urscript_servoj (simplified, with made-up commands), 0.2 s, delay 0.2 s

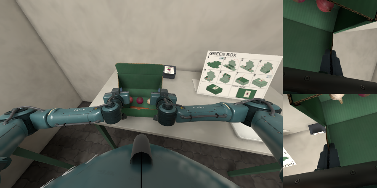R joints 64 34 -92 127 -7 -98 94, 487 -105 153, 94 -9 -33, 10 99 2, 2. L joints 57 38 -84 127 -10 -92 90, 495 118 150, 94 7 -33, -9 100 -4, 2. Torso joints 374. Base. Head 0 45. Camera 111 0 504, 71 0 -71, 0 -100 0
right: servoj([1.1196, 0.6008, -1.6023, 2.2199, -0.1254, -1.7074, 1.6477])
right: rq_move(250)
left: servoj([0.9985, 0.6560, -1.4725, 2.2176, -0.1769, -1.6130, 1.5648])
left: rq_move(250)
set_torso([0.374])
set_base([0.000, 0.000, 0.0000])
set_head([0.0003, 0.7848])

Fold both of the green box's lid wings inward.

right: servoj([0.9881, 0.5587, -1.8297, 2.0752, -0.6703, -1.7515, 1.8566])
right: rq_move(255)
left: servoj([0.8721, 0.6263, -1.6914, 2.0812, -0.7455, -1.6255, 1.7887])
left: rq_move(255)
set_base([0.000, 0.000, 0.0002])
